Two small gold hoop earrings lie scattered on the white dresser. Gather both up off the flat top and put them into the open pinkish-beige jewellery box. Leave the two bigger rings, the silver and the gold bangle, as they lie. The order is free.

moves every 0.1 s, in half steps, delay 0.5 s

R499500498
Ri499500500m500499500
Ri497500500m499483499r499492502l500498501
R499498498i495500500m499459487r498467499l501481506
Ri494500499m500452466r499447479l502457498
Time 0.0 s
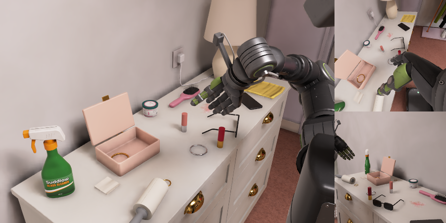C530 R526596428427568509550544575084t516498613i525600610m507602614r489602610l471598591e604586441

Ri495500499m500469463r500456457l503450476
Rm501488471r501479457l503467463
Rm501497489r501497474l501489470
Rm500498495l500500486
Rm500500497r500500496l500501495
Rr500500498
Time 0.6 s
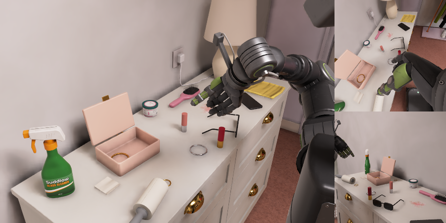C530 R526595428427568509550544575062t516498613i519600609m506552585r487549591l473555589e604586441

hold
hold
R499504498
R499518498e500520500
R499536498e500536500
R499548498e502546499
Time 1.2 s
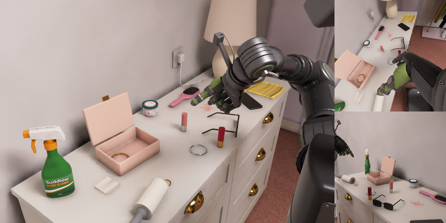C530 R526595428427568509550544575061t516498613i517600609m506550571r488546564l474544558e604586441

R499548498e502548499
R499540498e500546500
R499526498e497534499
hold
hold
hold
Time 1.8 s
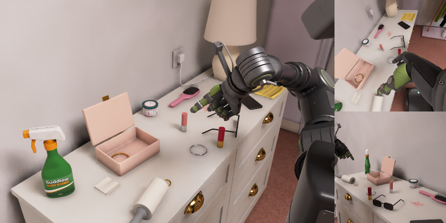C530 R526603428427568509550544575061t516498613i517600609m506550571r488546564l474544558e604594441

hold
hold
hold
hold
hold
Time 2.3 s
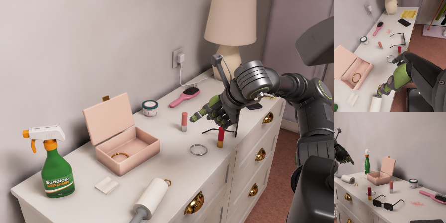C530 R526608428427568509550544575061t516498613i517600609m506550571r488546564l474544558e604598441

R487510499505490496500t500503500i499495501
R472520502508480490500t500508500i500487496
R465528500511472486500t500511496i502482489
R465530500512468483500t501511491i502487488
R471530498512464483500t502512486i502491492
R473528499514464483500t502511487i501498497
R477528497515464484500t501510492i500497500
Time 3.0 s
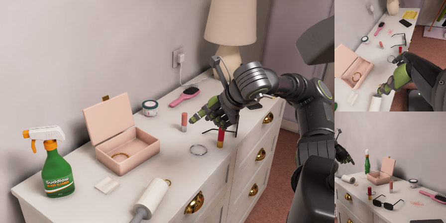C530 R524610428429570506546540579055t516501614i517594609m506550571r488546564l474544558e604598441

R477528497515464484500t500504501i501494499m500500499r500500499
R479526497512464483500t500500499i500499500r500501500
R479526498512466483500t500502498i500499500r500500501
R481526497514466483500t501510494i501493498m500499499r500500499l500500499
R481526497514466483500t500501499i500501501m500500501r500499500l500499500
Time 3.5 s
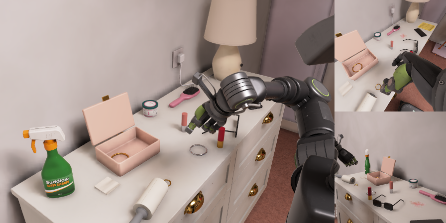C530 R517618428440580495525525593028t518520599i519578597m506550571r488546564l474544558e602599442

R480524496514464483500t500499501m500500501
R480526496512464483500i499505501r500500501l500500501
R480526496513464485500
R482526495513466485500
R482526495514466483500
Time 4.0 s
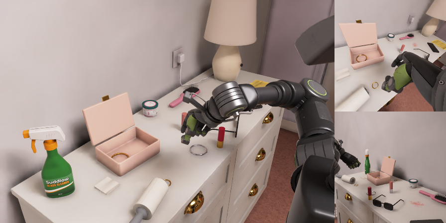C530 R512625428455589488498512599018t519527596i520572596m506550570r488546563l474544557e601599442

R482528495514464483500
R480528496512464483500t500500499
R482530495512466483500
R481532493514466483500
R481534491515464484500
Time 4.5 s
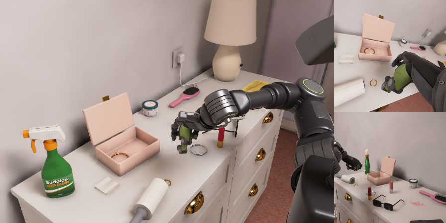C530 R508632427473596488468503595024t519523598i519577598m506550571r488546564l474544558e599598442

R483534492513466485500
R486536493511470486500
R490534493508476490500
R493526494506484493500
R498514496503492497500
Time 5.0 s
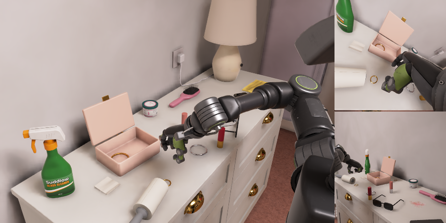C530 R503640426491599494441499581024t519524597i519577598m506550571r488546564l474544558e595596442

hold
R501500497
hold
hold
hold
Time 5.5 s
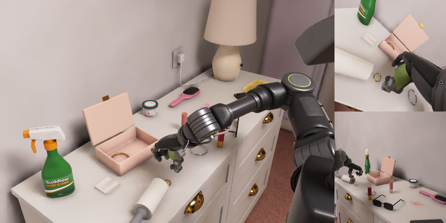C530 R501648425500600500427500568024t519524597i519577598m506550571r488546564l474544558e592595442

hold
R499498498
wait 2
R499508494500492500500
R500522489502482499500
R501542487502476499500
R501552487500476500500
R501554488500482500500
R501548493
R500534496
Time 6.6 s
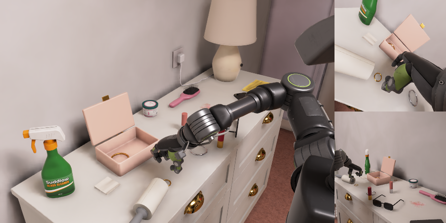C530 R501649424500600500425500566024t519524597i519577598m506550571r488546564l474544558e593596443

R498520496
R499508498
hold
hold
R499502498
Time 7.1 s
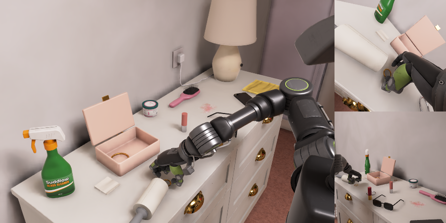C530 R502661422500600500416500554024t519524597i519577598m506550571r488546564l474544558e593599443

hold
hold
hold
R501502497
hold
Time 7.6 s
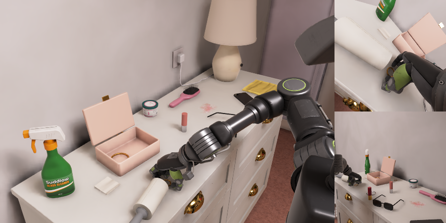C530 R501663422500600500416500554024t519524597i519577598m506550571r488546564l474544558e592599443

R499502498
hold
R500500500
hold
hold
R501502497
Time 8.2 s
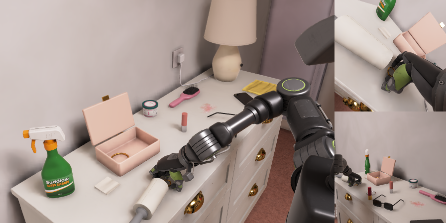C530 R501664422500600500416500554024t519524597i520577597m506550571r488546564l474544558e592599443

hold
R501504497
hold
Ri500500501
Rt500500501
hold
R500502500
R498498505
hold
R499502503
R500504500
R500504500500500500500
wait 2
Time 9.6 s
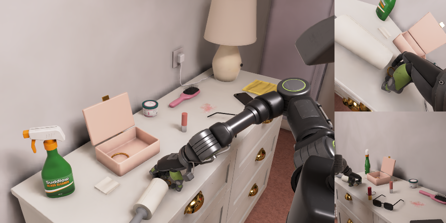C530 R501664423500600500416500554024t519524598i520577598m506550571r488546564l474544558e592599443

Rt500505500i501495500
hold
hold
Ri500495500
Rt500502500i500495499
Rt500502500i501495499
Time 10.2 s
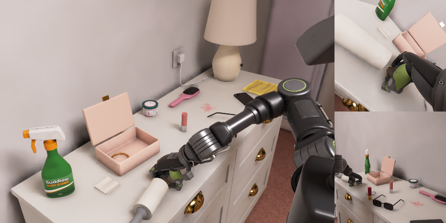C530 R501664423500600500416500554024t519524598i520576598m506550571r488546564l474544558e593600443

Rt500500499i500499499r500500499
Rt500502499i500497499m500500497r500500498l500500498
Rr500500497l501500498
Rt500503499i501495499l501500498
Rm500500497r500500498l501500498
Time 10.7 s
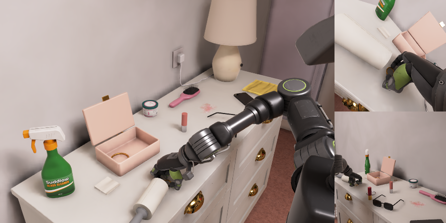C530 R501664423500600500416500554016t519528597i520570598m506550571r488546564l474544558e593600443

hold
Rm500500497r500500498l500500498
hold
R500496500m500500498r500500498l500500498
R500488500
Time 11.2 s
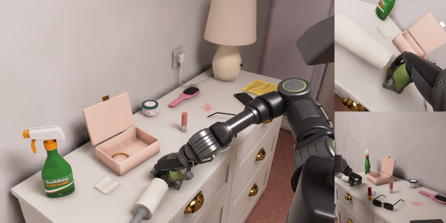C530 R501664423500600500416500554016t519528597i520570598m506550568r488546561l475544556e593600443

R497480499
R496474500502504504500m500500498r500501498
R492472506503508507500
R485472516506512513500
R479472522507518521500
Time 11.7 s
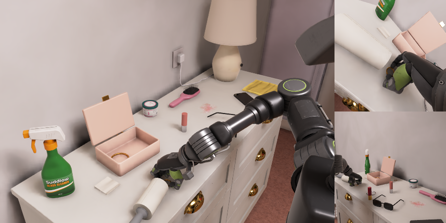C530 R501663424500600500416500554016t519529598i521570598m506550564r488546558l475544553e593600443

R476472529510522526500
R475474531510526526500
R471476533509528525500e481494502
R469476534505530522500e469488499
R469476538503534516500e462486499
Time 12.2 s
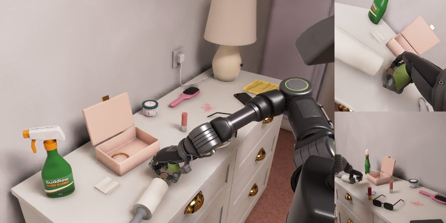C530 R498657427492600504421491561016t519529598i521570598m506550562r488547557l475544553e593599443

R468474541499536512500e456478496
R465476540495536509500
R465476540493536508500
R466478542492536506500
R465480544491536504500
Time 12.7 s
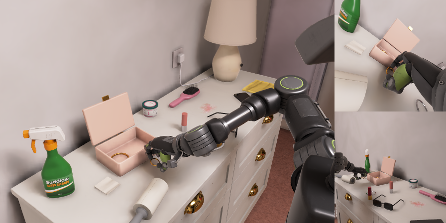C530 R491651436475596514442473577016t519529598i521570598m506550562r488547557l475544553e588597443

R465482544490536502500
R464484543488534497500
R464488543482532490500
R466494542483528488500
R469502538485524487500
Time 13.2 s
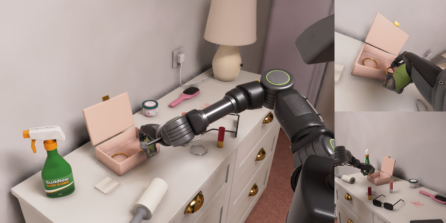C530 R481645448474595516474478594016t518529598i521570598m506550562r488547557l475544553e575591440

R478510530490518492500
R485516520493514494500
R493512510497508497500
R499504503
hold
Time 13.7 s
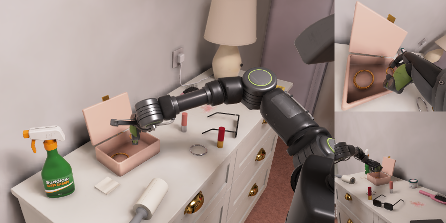C530 R473644458485598509496491599016t518529598i521570598m506550562r488547557l475544553e560589435

hold
hold
R502522499
R502548499
R502564499
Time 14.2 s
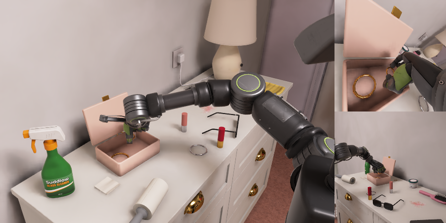C530 R471646461488599505502495600016t518529598i521570598m506550562r488547557l475544553e556591432

R501560497501500502500
R501544497
R504530498
R501512497
R501504497
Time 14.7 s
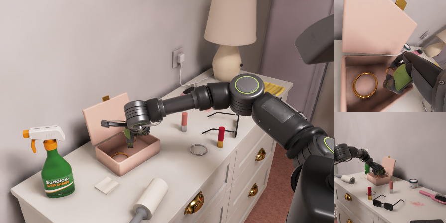C530 R472654461488599506502495600016t518529598i521570598m506550562r488547557l475544553e555594433

hold
hold
hold
hold
hold
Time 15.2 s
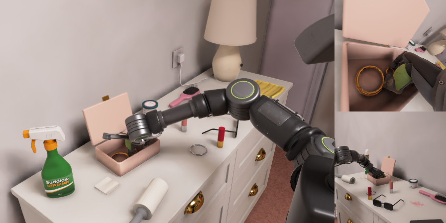C530 R472662461487599506502494600016t518529598i521570598m506550562r488547557l475544553e554596433

Rt501501499i500498499
R501500497t500501500i500499500
Rt500499500i500501500
Rt500498500i500502500
Rt500497500i500503500
Rt500496500i500503500
Ri500503500
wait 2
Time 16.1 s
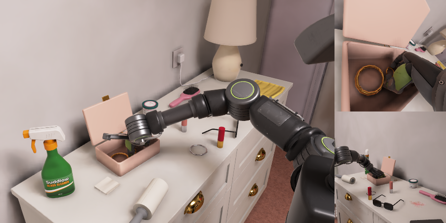C530 R472662461487599506502494600016t519528598i521571598m506550562r488547557l475544553e554596433

Re494482492
Re487464482
Re484456474
Re482458471
Re483460468
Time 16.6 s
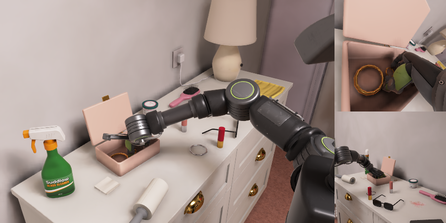C530 R472662461487599506502494600022t518524598i521575598m506550562r488547557l475544553e554596433

Re480464465
Ri500501500m500500501r500500501l500500501e481466463
Re477470460
R501492497m500500502r500500501e482472460
R502472499500498500500t500501500m500500503r500500502l500500501e497472475
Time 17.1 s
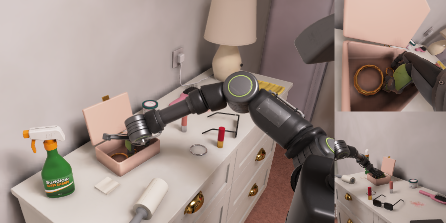C530 R472662461487599506502494600023t519524598i521575598m506550562r488547557l475544553e550587427

R503450501503494503500i499500500m500500504r500499502l500500501
R506438508509486509500m500500504r500499504l500499502
R512440517516478515500m500500504r500499504l500500501
R517448527520472515500m500500503r500500503l500500503
R519458533524472513500m500500502
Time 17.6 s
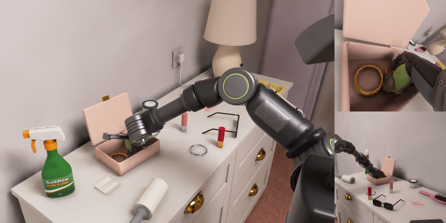C530 R472660461487599506502494600023t519524598i521576598m506550564r488547558l475544554e546579418

R520464539526470508500r500500501
R521470541525468502500m500500501r500500501
R523476547520466495500
R524484548516466493500
R524488553515464489500
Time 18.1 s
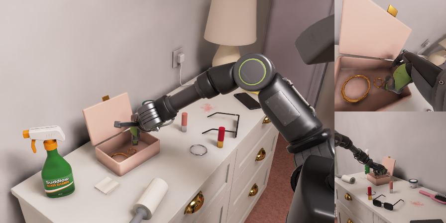C530 R474647467475596516485480597022t519525598i520576598m506550570r488546563l475544557e556569418

R523492551515464489500
R522498554512464488500
R521504552508464490500
R520510550501464488500
R519512546492464488500
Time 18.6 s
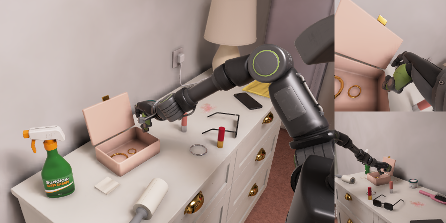C530 R480642481472593523453466581022t519525598i520576598m506550571r488546564l474544558e565566422

R514512540482466490500
R508514532477470493500
R508518527473472495500
R507522525471474494500
R507524521472476495500
